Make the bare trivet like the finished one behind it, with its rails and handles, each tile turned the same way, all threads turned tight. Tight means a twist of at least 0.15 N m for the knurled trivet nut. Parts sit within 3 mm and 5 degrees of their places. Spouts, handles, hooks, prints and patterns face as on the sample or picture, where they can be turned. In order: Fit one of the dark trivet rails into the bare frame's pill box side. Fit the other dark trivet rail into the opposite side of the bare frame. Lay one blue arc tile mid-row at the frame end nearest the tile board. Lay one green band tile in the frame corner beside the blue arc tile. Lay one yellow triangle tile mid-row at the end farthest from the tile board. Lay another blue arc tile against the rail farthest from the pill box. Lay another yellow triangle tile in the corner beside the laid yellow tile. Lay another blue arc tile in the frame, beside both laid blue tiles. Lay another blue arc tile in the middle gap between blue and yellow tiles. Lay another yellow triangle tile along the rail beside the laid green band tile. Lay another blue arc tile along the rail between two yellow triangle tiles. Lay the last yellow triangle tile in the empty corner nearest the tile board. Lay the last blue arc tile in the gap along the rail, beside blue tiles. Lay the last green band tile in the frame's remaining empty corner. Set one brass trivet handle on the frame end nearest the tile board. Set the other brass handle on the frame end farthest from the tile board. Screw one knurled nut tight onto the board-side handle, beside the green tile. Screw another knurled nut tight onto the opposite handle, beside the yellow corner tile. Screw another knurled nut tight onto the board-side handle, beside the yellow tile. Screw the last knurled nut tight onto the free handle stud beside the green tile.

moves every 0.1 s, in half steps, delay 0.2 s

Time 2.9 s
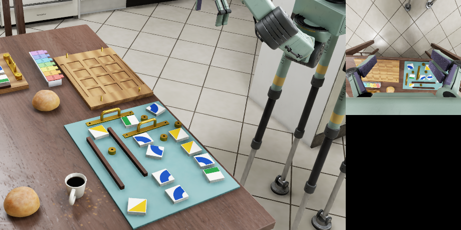C536 R551676633500600500557500418120e590645557

hold
B503498500
B512491500
B525482500
B537473500
B544468500
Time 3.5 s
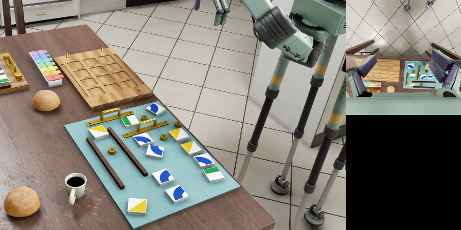C536 R543676633500600500557500418120e584645558

B549465500
B550464501
B549465501
B543469500
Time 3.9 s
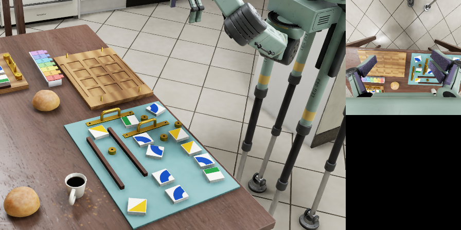C536 R518676634500600500557500418120e560645558

B534475500
B522484500
B510493500
hold
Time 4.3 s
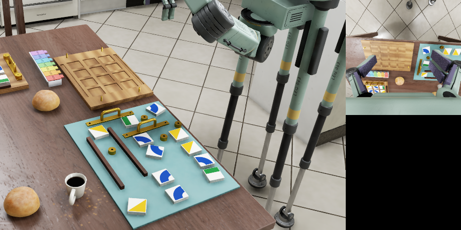C536 R502676634501600500557500418120e542645558

hold
hold
hold
hold
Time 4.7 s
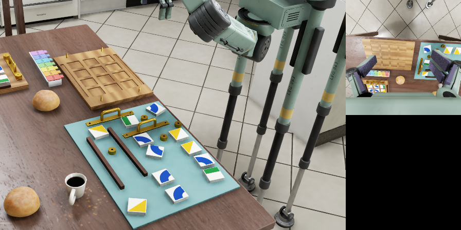C536 R503676634500600500557500418120e542645558

hold
R496500488500500500460
R492500471500498500460
R486500445500492500460
R480500423500484500460
R476500400500474500460
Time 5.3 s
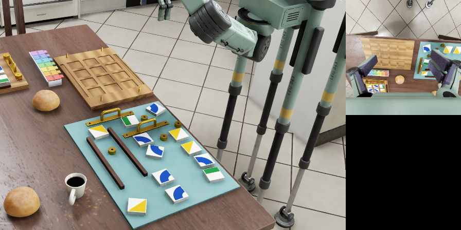C536 R502676630500600500558500418112e544647555

R475500392500468500460
R473500387500464500460
R471500386498464499460
R471500382497464501460
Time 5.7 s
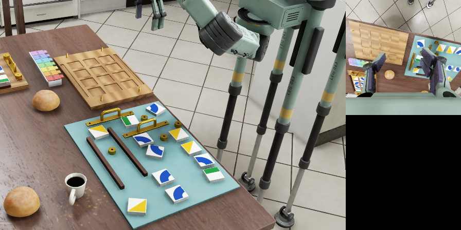C536 R497676610500600501572500431076e554652547

R472500385497464501460
R472500389500466500500
R473500387498466499500e539484494
R472502385498464499500e543470500
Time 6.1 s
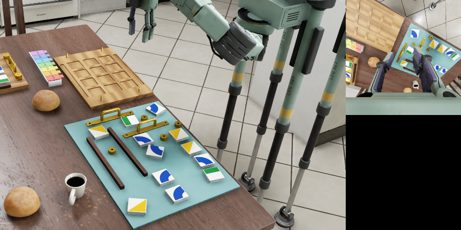C536 R491676583500600501589500454035e561654542

R473504387497464501500e528480501
R471514386499464502500e510500496
R472526389497464501500
R472538394497464501500
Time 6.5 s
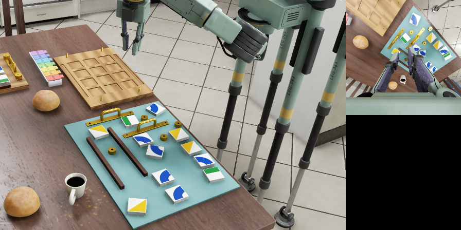C536 R486677559501600501597500478023e567651542

R472550400497464501500
R473564407499466502500
R476572412499466502500
R479582420497464501500
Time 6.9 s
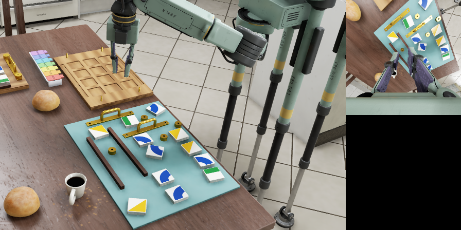C536 R482685540501600501600499500023e566656540

R479592429497464501500
R483598441497466501500
R484606448498464499500
R487606462500466500500
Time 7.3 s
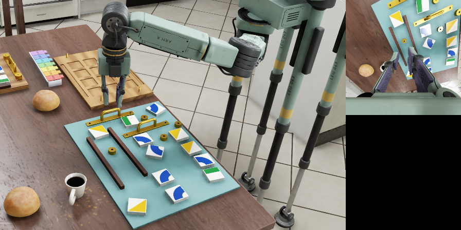C536 R478703524500600501597500525023e564665537

R488608471499468502500
R493598480499474502500
R496582490499482502500
R498562495
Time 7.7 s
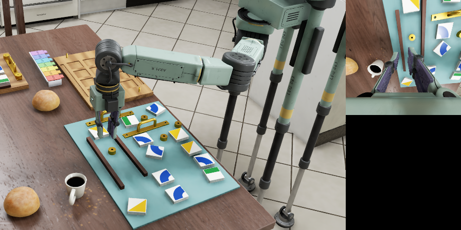C536 R476725516500600501588499547023e563675535

R498542499
R500524500498498499500
R500512500
R500502500500500500500
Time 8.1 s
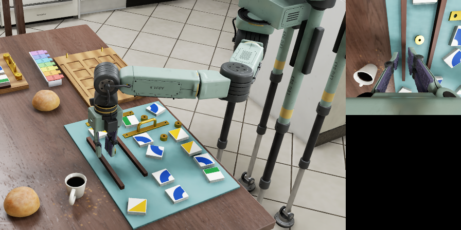C536 R475736515500600500585500552023e563680534

hold
hold
R500506500
R500512500
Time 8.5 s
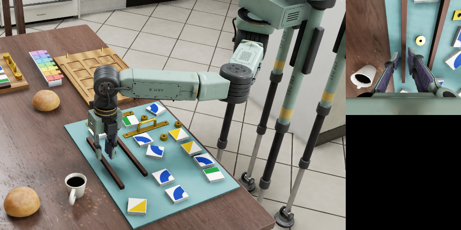C536 R475737515500600500585500553023e563680534

R503520499
R503524499500502500500
R503522499
R501514498
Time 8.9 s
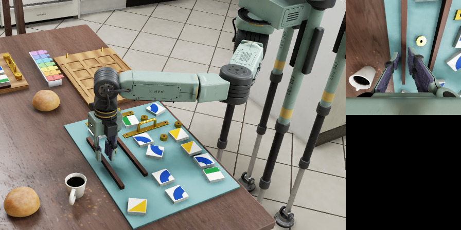C536 R476741515500600500585500552023e564682534

hold
R500502500
R500500500500500500486
R500500500
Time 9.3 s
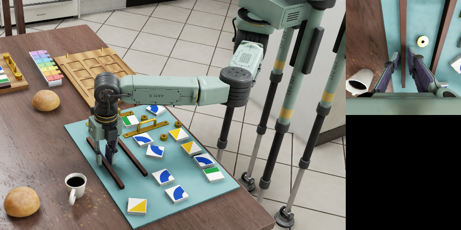C536 R476743515500600500585500552023e564683534

hold
hold
hold
R500500500500500500495
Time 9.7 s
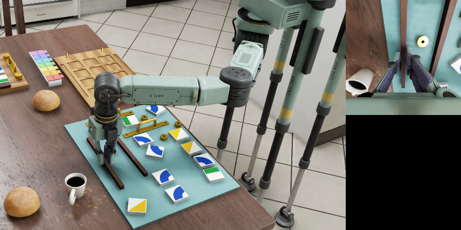C536 R476743515500600500585500552012e564683534

hold
hold
hold
hold
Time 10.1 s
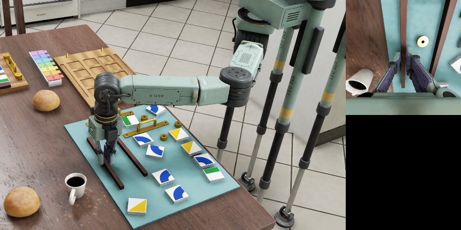C536 R476743515500600500585500552011e564683534

R500488500
R498474504
R490466524
R481468551
R471474581500500500500
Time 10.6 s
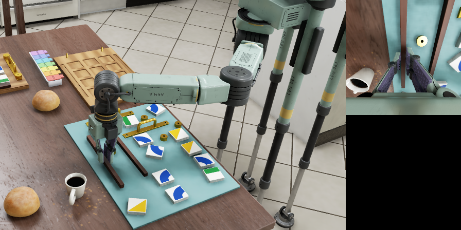C536 R476739515500600500585500552011e564680534

R464480598
R460486609
R460490609
R461492611
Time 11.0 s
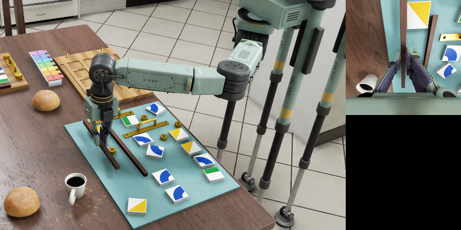C536 R468734535500600500585500552011e558677537

R461494611
R462496610
R460498613
R460500607
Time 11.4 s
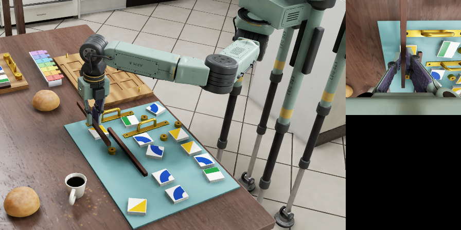C536 R461733555500600500585500552011e548676541

R459500611
R461500611
R462500610
R462502608
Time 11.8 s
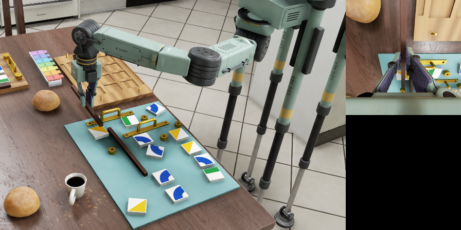C536 R452733578500600500585500552011e535675549

R459504611
R459506611
R461506605
R468508593
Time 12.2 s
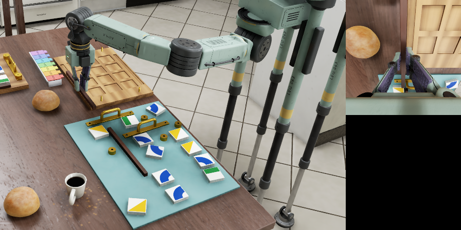C536 R443733600501600500585499552011e522675562

R472510579
R478512558
R487514536
R494512515
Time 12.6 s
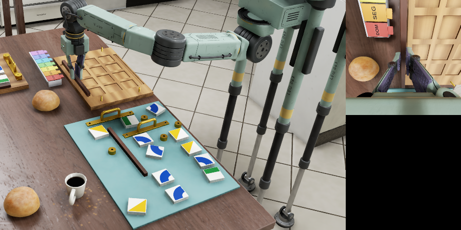C536 R437735618501600500585500552011e513677573

R498508506
hold
hold
hold
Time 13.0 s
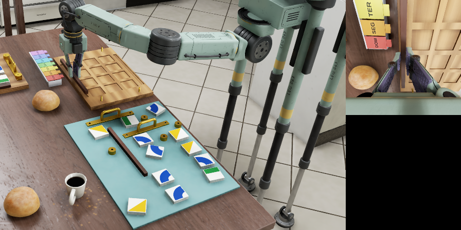C536 R435737621500600500585500552011e512678574

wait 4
R500504500
R501510498
R501512498500498500500
R500512500
R500512500
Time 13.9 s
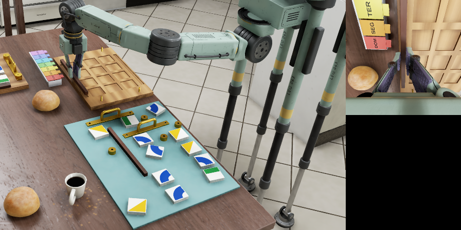C536 R435739621500600500585500553011e513678574

R500512500
R500508500
hold
hold
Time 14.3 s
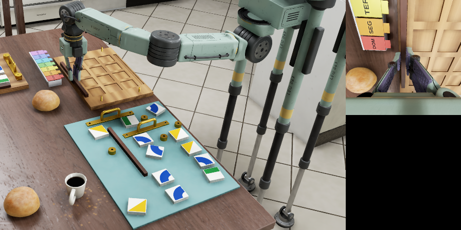C536 R435741621500600500585500553011e512679574

R500500500500500500510
R500500500500500500506
hold
hold
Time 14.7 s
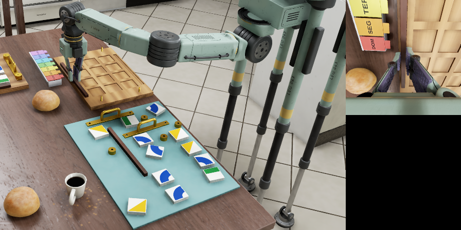C536 R435741621500600500585500553018e512679574

hold
R500494500
R500482500
R507470488
R519462469
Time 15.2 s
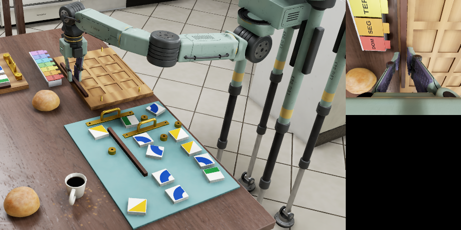C536 R435740621500600500585500553017e512679574

R532466444
R545472423500500500504e551490432
R553480407
R557486402
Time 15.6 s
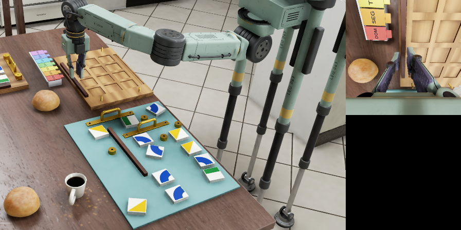C536 R442733611500600500585500553017e519675565

R555490402
R557492402
R557496404501498498500
R557498402
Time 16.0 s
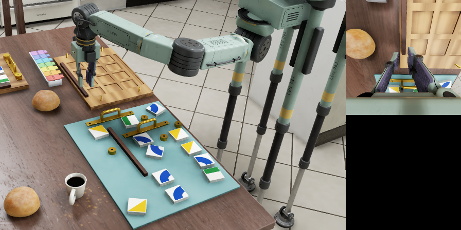C536 R452731594499600500585501553021e535674550

R558500401
R555500404
R555502404
R557502402
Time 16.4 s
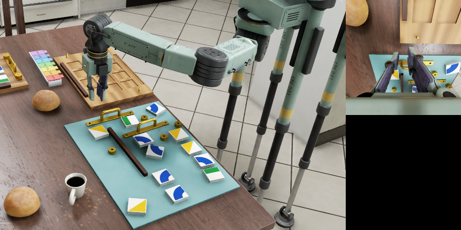C536 R466730571500600501584500553021e551674540

R558504401498498499500
R557504404
R557508404
R556512406
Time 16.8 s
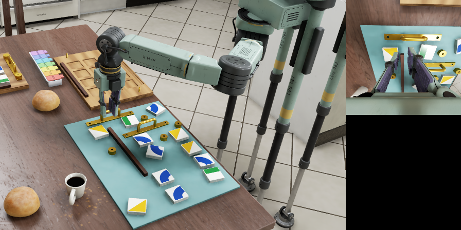C536 R478731551500600500584500554021e567675534

R548516414
R541518426
R531518446
R520520467
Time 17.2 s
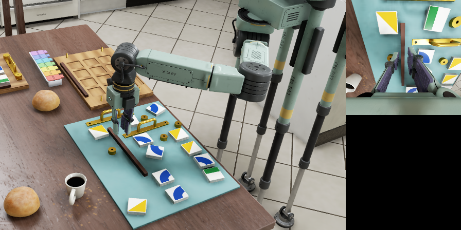C536 R487733536500600500584500554021e579677532

R508516486
R502510494
R500504500
R500502500
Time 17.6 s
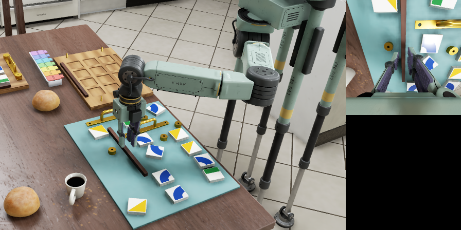C536 R491737530500600500584500554021e581678531

hold
hold
hold
R500506500
R500512500e501516498
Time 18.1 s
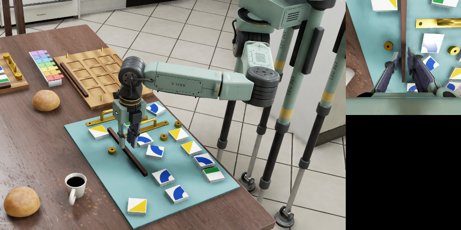C536 R491737529500600500584500554021e581679531

R500520500e501516498
R499524502e501516498
R499520502
R500514500
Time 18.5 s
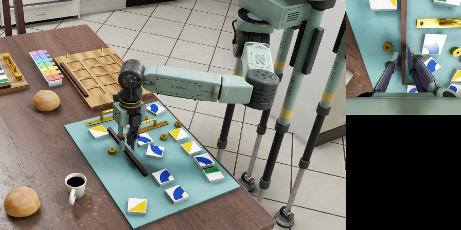C536 R491741530500600500584500554021e581681531

hold
R500502500
R500500500500500500487
hold
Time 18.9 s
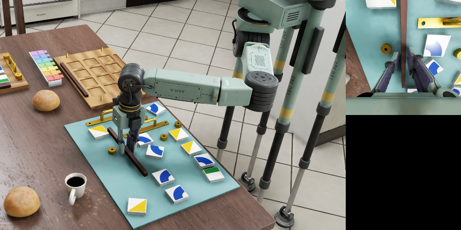C536 R491743529500600500584500554021e581682531

hold
hold
hold
hold
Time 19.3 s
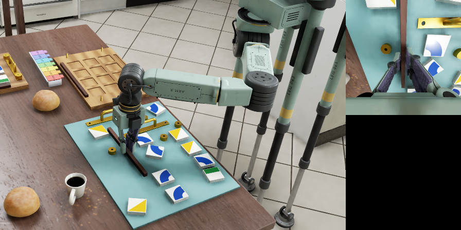C536 R491743529500600500584500554012e581682531

R500500500500500500495
hold
hold
hold
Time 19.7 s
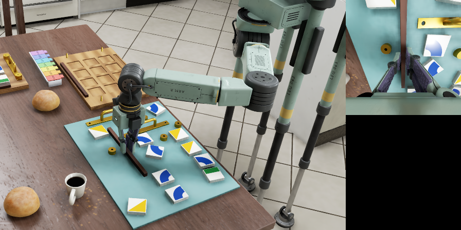C536 R491743529500600500584500554011e581682531

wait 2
R500488500
R499474502
R500454511
R499442523
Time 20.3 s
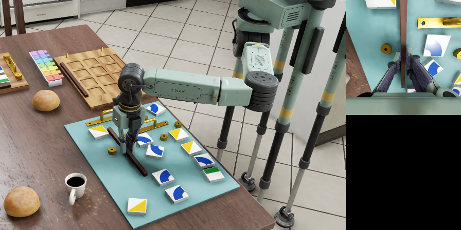C536 R491741529500600500584500554011e581681531

R497450549
R496468574
R495486595
R494496604
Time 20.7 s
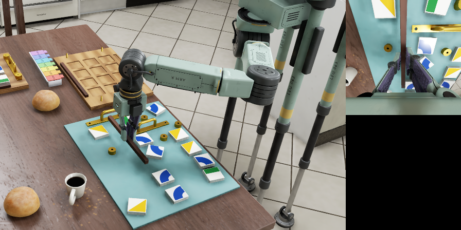C536 R490731539500600499584500554011e580676532

R494500610
R494500614503502499500
R496500611
R494500610
